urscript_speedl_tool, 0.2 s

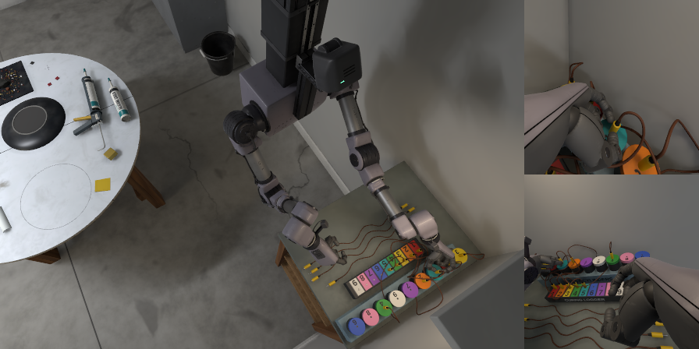R 274 1163 194, 64 70 32, 34 12 -93, 9, tips 16 30 108, 22 63 110, 5 43 75, -11 40 66, -27 37 60. L 645 1243 120, -11 67 -74, -99 -13 3, 5, tips 16 -32 108, 22 -61 109, 5 -43 72, -11 -40 63, -27 -38 58. Base. Camera 1367, -1 92 38, 100 1 0

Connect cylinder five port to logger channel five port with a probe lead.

speedl(in_tool([0.000, 0.000, 0.000, 0.00, 0.00, 0.00]), a=5) # right
rq_move(232) # right
set_thumb([0.000, 0.000, 0.000]) # right
set_index([0.000, 0.000, 0.000]) # right
set_middle([0.000, 0.000, 0.000]) # right
set_ring([0.000, 0.000, 0.000]) # right
set_little([0.000, 0.000, 0.000]) # right
speedl(in_tool([0.051, 0.006, -0.029, -0.07, -0.18, -0.07]), a=5) # left
rq_move(235) # left
set_thumb([0.000, 0.000, 0.000]) # left
set_index([0.000, 0.000, 0.000]) # left
set_middle([0.000, 0.000, 0.000]) # left
set_ring([0.001, 0.001, 0.012]) # left
set_little([0.001, 0.005, 0.003]) # left
set_base([0.000, 0.000, 0.00])
